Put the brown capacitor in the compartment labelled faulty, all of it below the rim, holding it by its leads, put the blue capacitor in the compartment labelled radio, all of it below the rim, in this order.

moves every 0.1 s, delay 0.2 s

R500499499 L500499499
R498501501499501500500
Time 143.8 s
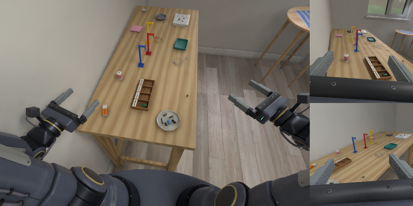C556 R579614344441507580580505559110e594542264 L439619340544507590590499456110e419539268

R496504504497503500490
R492509508493506499500 L500500499
R488514512489509499492
R485518514487511499500
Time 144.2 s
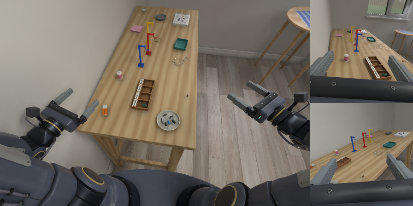C556 R577616346444511582583507555100e593541263 L439619340544507590590499456110e419539268

R484519514486511499493
R485519515486512498500
R485519515486512498493
R485519514486511499500
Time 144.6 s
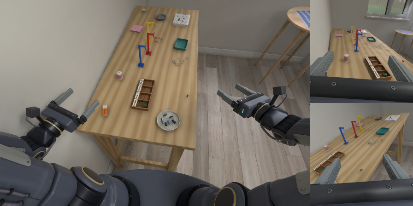C555 R571624353459529586591515539085e590539262 L439619340543507590590499456110e419539268

R485519514486512499492
R485519513486512498500
R485519512486511498493
R486517511487510499500
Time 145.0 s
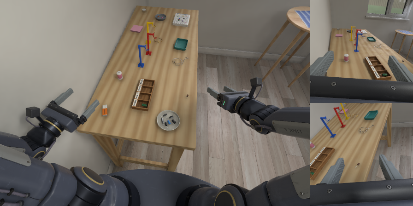C556 R564632359474547584596519519070e587539267 L439619340543507590590499456110e420539268

R488514510489509500500
R489513507491508500500e468495520
R490513508491508499492e452493521
R487514510489510499500e439495522
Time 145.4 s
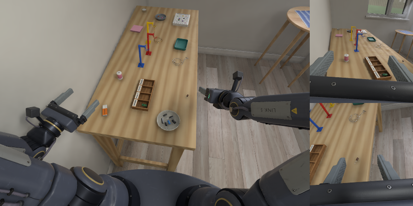C556 R559639364485561578598520503063e579538275 L439619340543507590590499456110e419539268

R485515513487511499493e437500521
R484516513487512498500
R485517512487512498493
R484517511486511499500
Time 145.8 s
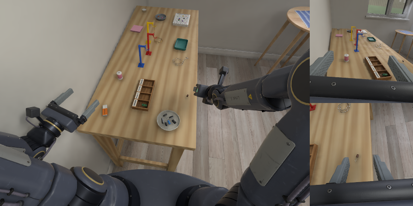C556 R553646369497574567597517485048e554538284 L439619340543507590590499457110e420539268

R485518511486511499492
R486518510486511498500
R488520508486512498490
R493522506487512499500
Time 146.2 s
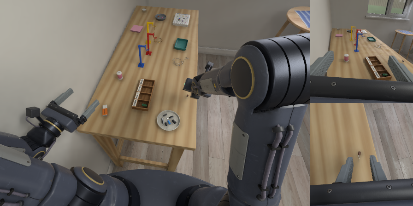C556 R546654374509586550594510466033e542544293 L439619340543507590590499456110e420539268

R497522503488510499500
R500517501491507500500
R501511500494505500500
R502504499
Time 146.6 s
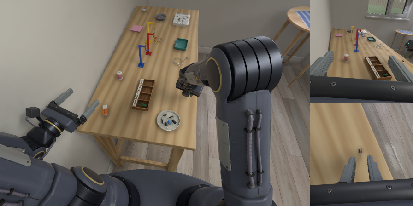C556 R544663376516593532587501451023e539551302 L439619340543507590590499456110e420539267

R501501499
hold
hold
hold
hold
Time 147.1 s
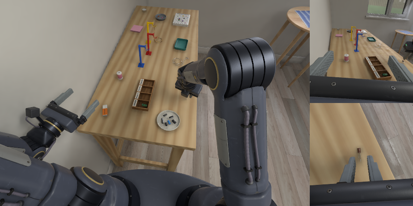C556 R545664376517594530586500450023e539552304 L439619340544507590590499456110e420539267

R501499499
R502498499
hold
R501499499
hold
R500500499
R501502499
R501505499e505503504
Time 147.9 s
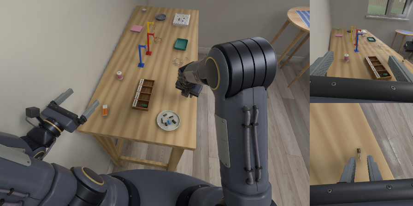C556 R545664376517594530586500450023e539552304 L439619340544507590590499456110e420539267

R501510499e507505507
R501513500e506507509
R501513499e504507509
R501510499e503506507
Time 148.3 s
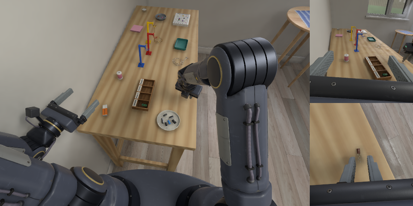C556 R545667376517594530586500450023e541554306 L439619340544507590590499456110e420539267

R500507499e503504506
R500506499e503504505
hold
R501501499
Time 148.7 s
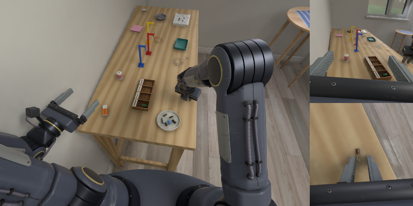C556 R545671376517594530586500450023e543556309 L439619340544507590590499456110e420539267

R501499499500500500477
hold
hold
Re504501502
hold
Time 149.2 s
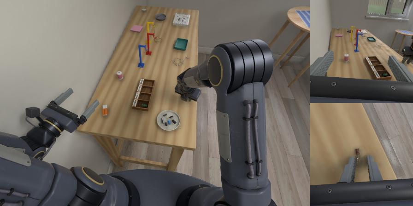C556 R545672376517594530586500450021e543556309 L439619340544507590590499456110e420539267

hold
hold
hold
R500494499
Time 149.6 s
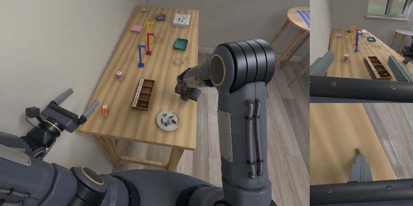C556 R545672376517594530586500450000e544556309 L439619340544507590590499456110e420539267

R500489499500499500500e509494496
R498482499500494500500e518491493
R496479500500488500500e525490492
R493477500500484500500e529490491
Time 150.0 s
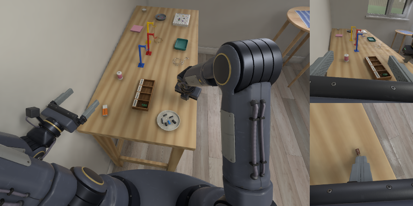C556 R544668376516594530588500453000e547554307 L439619340544507590590499456110e420539267

R491479500500482500500e525492492
R486483500500480500500
R483489499500480500500
R480494500500481501500
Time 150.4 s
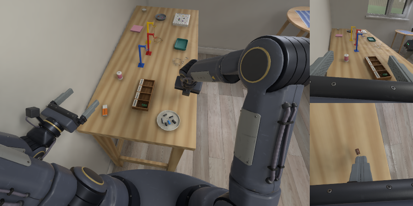C556 R540659376508594533597500477000e557550304 L439619340544507590590499456110e420539268

R477497500500481501500
R476499500500481500500
R475500499500481500500
R475500499500481500500
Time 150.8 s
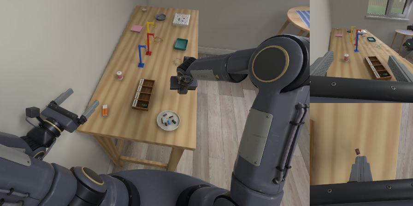C556 R531658376498594534600500505000e561551305 L439619340544507590590499456110e420539267

R475499499500481501500
R475499499500481501500
R475499499500481501500
R475499499501481500500
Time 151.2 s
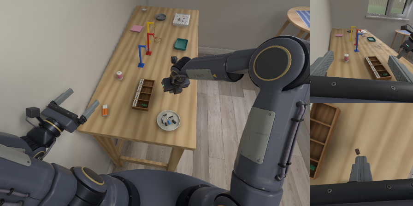C556 R520658376489594532594500533000e564554308 L439619340544507590590499456110e420539267

R476499499501480500500
R476500498500481500500e501510510
R476499498500481500500e500511510
R475499498500481501500e500513511
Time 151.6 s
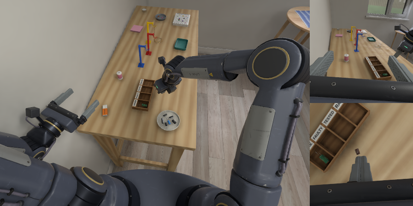C556 R509658376480594528581500558000e565559312 L439619340544507590590499456110e420539267

R476500498500481501500
R477502498500481500500
R478505498500481500500
R480508498500481501500
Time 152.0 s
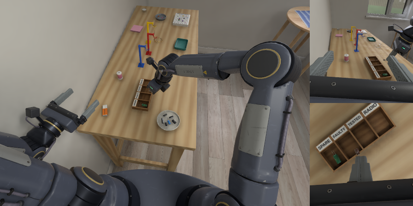C556 R499658376473594521562500579000e564564317 L439619340544507590590499456110e420539267

R482510498500481501500
R487509498500485500500
R491507498501490500500
R496504499501495500500
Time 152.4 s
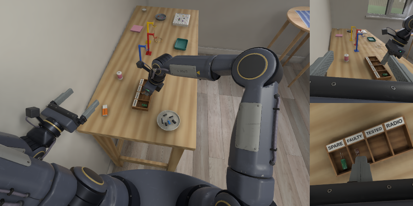C556 R491662375468594513539500592000e564572322 L439619340544507590590499456110e420539267

hold
R500499499
hold
hold
hold
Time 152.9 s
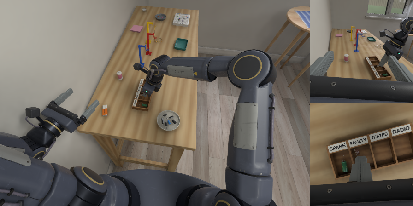C556 R490663375468594512535500594000e563574323 L439619340544507590590499456110e420539267

R502503500
R503508502
R503513502
R503515501500499500500
R502513499
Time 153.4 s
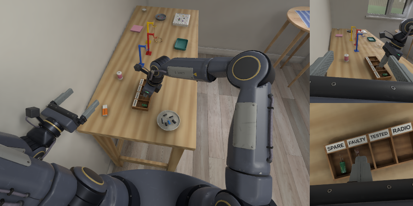C556 R490667376468594512535500594000e563576324 L439619340544507590590499456110e420539267

R501508499500500500510
R500504499
hold
hold
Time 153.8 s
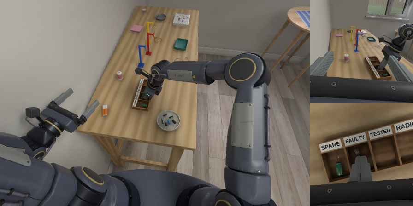C556 R490671376468594512534500594000e563578326 L439619340544507590590499456110e420539267

R501499499
hold
hold
hold
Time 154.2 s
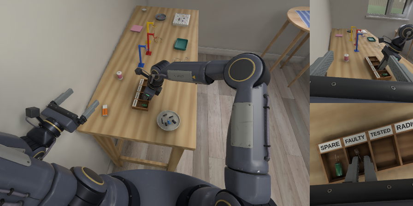C556 R490671376468594512534500594010e563578326 L439619340544507590590499456110e420539267

R501494499
R501488499
R502479497500498500500
R505473493500494500503
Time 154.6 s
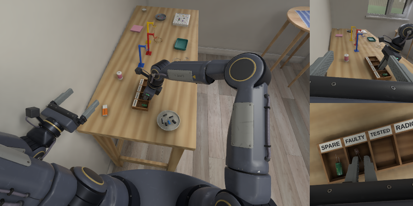C556 R491669376468594512535500594010e564577325 L439619340544507590590499456110e420539267

R512472484500489500500e517485489
R520475475500484500500e524484486
R526484467500483499500
R531492461500482499505
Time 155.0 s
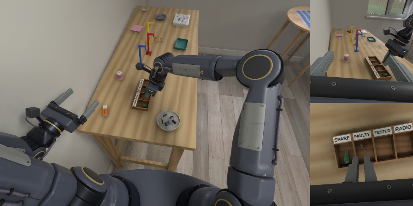C556 R495658370467594507520500598013e570571320 L439619340544507590590499456110e420539267

R533497459500481499500
R534498459499481499506
R533498460499482499500
R532500461499482499500
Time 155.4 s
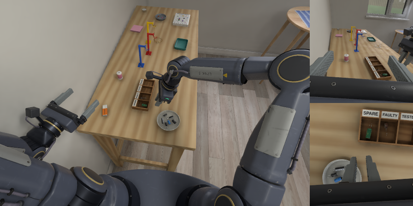C556 R508656354468595499494499600024e584566312 L439619340544507590590499456110e420539267

R524508467500482499500
R515516477500484499500
R507517487499489499500
R502513494499493499500
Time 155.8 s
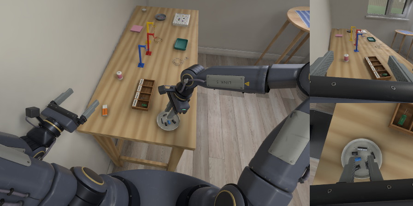C556 R518659341470595491469499595024e593566307 L439619340544507590590499456110e420539268

hold
R500501499
R500500499
hold
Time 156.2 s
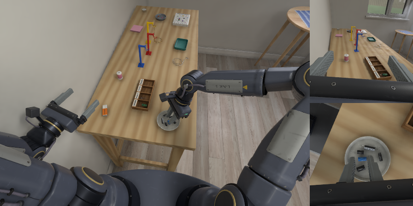C556 R519662339472595488463500593024e593569309 L439619340544507590590499456110e420539267

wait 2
R500504499
R500509500501501501500
R501512500
R501512500500501500500
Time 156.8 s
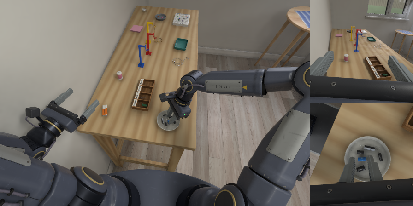C556 R519664339471595488463500593024e593570310 L439619340544507590590499456110e420539267

R501510499500501500500
R500508499
hold
hold
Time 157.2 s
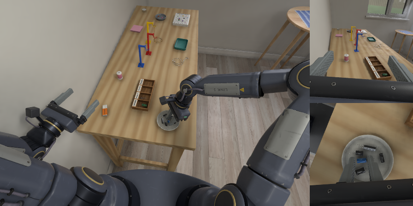C556 R519669340471595489465500594024e593572312 L439619340544507590590499456110e420539267

hold
R500500500500500500492
hold
hold
hold
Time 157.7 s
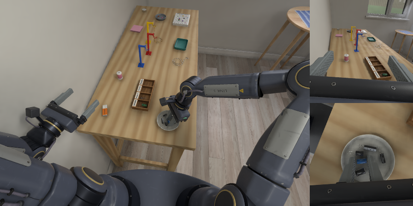C556 R519670340471595489465500594024e593572312 L439619340544507590590499456110e420539267

hold
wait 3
R502499496
R503498493
R503494492e500491494
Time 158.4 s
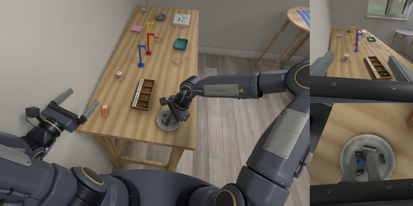C556 R519670339471595489465500594020e593572312 L439619340544507590590499456110e420539267

R502490494e499489492
R500482499502498498500e497488492
R498474506504495496500
R495471516506491493500
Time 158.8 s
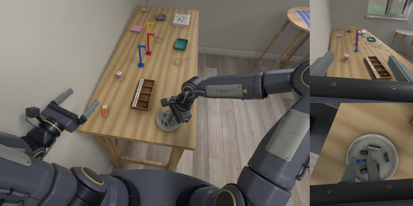C556 R520665337472595490464499593020e593568309 L439619340544507590590499456110e420539267

R491475524507488491500
R486484535509487490500
R483494542509488490500
R482500544509488490500
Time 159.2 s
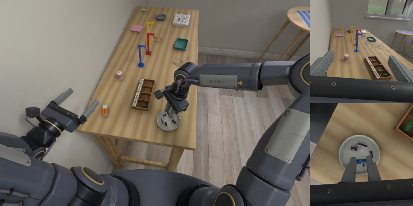C556 R516655348484599497449495586020e585565311 L439619340543507590590499456110e420539267

R482500545509487490500
R482500545510487490500
R482499545510488491500
R481499546510487490500
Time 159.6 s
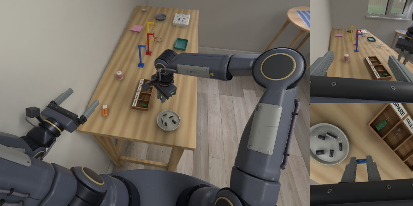C556 R508655367498600507434494575020e570570320 L439619340543507590590499456110e420539267

R482499546509487490500
R482502545510487490500
R483506542510487491500
R485511536509488491500
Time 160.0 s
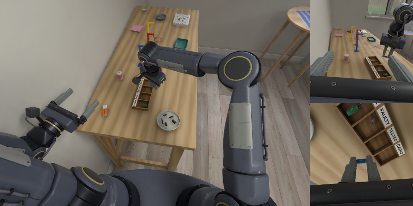C556 R500656386510597520420495560020e553578326 L439619340543507590590499457110e420539267

R489515529507490493500
R493514520506493495500
R497510511504496497500 L501499499
hold
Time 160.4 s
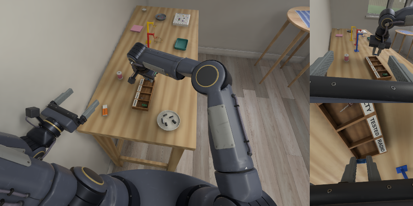C556 R495661399516593532412499548020e542587328 L439619340543507590590499456110e420539267

R500501500501499500500
hold
hold
R502504500
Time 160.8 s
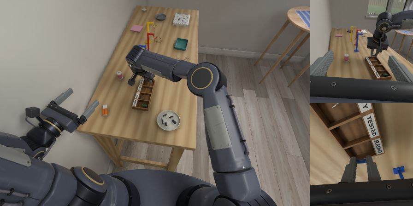C556 R494662400517593534411499546020e541588329 L439619340544507590590499456110e420539267

R502509500
R502513499
R501515499
R501513499
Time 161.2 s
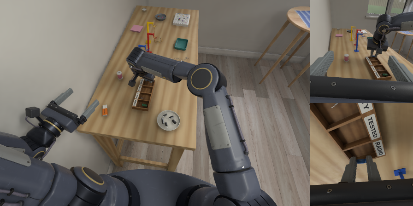C556 R495666400517593534411499546020e541590329 L439619340544507590590499456110e420539267

R501508499500500500510
R501503499500500500505
hold
hold
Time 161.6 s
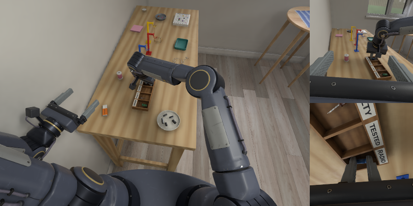C556 R495670400517593534411499546020e540592330 L439619340544507590590499456110e420539267

hold
hold
hold
hold
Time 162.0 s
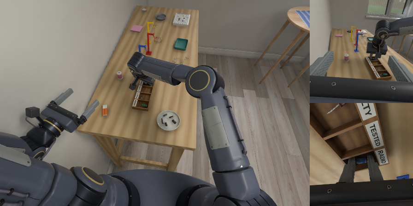C556 R495670400517593534411499546025e540592330 L439619340544507590590499456110e420539267

R501494499
R501488498
R501478497
R502469495500500500516e502481494
R506460489
R508456481500500500538
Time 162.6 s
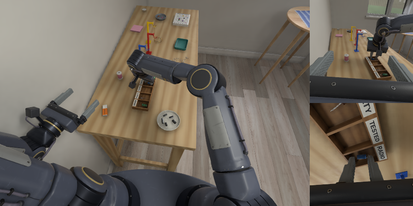C556 R495664400517593534411499546025e541587328 L439619340544507590590499456110e420539267

R510461478
R510469478500500500540
R508479483
R505487489
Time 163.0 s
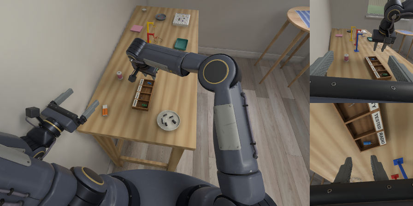C556 R498647393517592534411499546051e548574323 L439619340544507590590499456110e420539267

R503494495
hold
R501499499
hold
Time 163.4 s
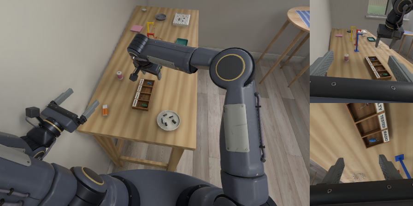C556 R500643389517593534411499546070e550571322 L439619340544507590590499456110e420539267

hold
hold
hold
hold
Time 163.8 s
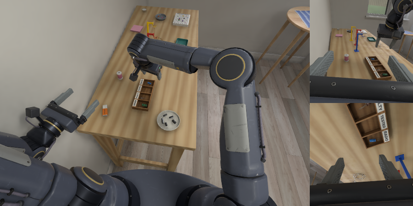C556 R500643389517593534411499546070e550571322 L439619340544507590590499456110e420539267

hold
hold
hold
hold
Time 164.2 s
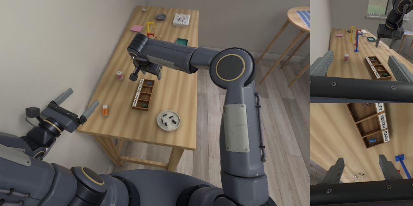C556 R500643389517593534411499546070e550571322 L439619340544507590590499456110e420539267

done
